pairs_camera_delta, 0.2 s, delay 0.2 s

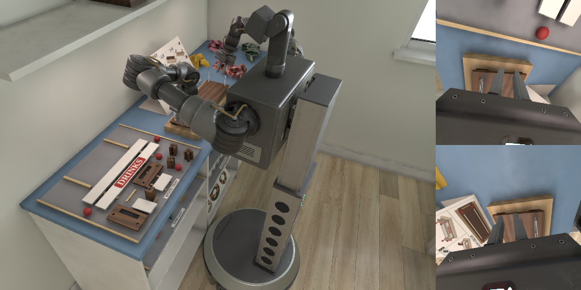R 13 -435 1726, -33 71 62, 87 48 -10, 21. L -179 -113 1388, -23 56 80, -89 -44 5, 20. Base. Camera 948, 3 -74 -67

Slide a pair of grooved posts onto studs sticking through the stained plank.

R: position x=+1 y=-38 z=-35 rotation rx=-0.1 ry=+0.1 rz=-0.1 | L: position x=+0 y=-9 z=-8 rotation rx=-0.1 ry=+0.0 rz=-0.1 | base forward=+0 left=+0 turn_left=+0.0
